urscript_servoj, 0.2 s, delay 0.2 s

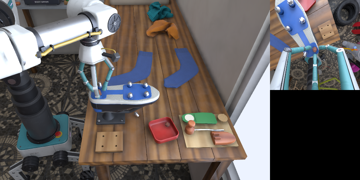R joints -13 110 24 124 -72 83 16, 373 -307 181, 0 0 -100, -91 -42 0, 31, tips 0 -22 199, 19 11 200, -19 11 199. Torso joints 275. Base. Camera 386 -862 710, 16 70 -70, 98 -20 1
servoj([-0.2264, 1.9246, 0.4202, 2.1714, -1.2607, 1.4425, 0.2830])
rq_move(210)
set_thumb([0.000, -0.022, 0.199])
set_index([0.019, 0.011, 0.200])
set_middle([-0.019, 0.011, 0.199])
set_torso([0.275])
set_base([0.000, 0.000, 0.0000])

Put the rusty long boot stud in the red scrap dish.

servoj([-0.1636, 1.9816, 0.3059, 2.1727, -1.2322, 1.3669, 1.2178])
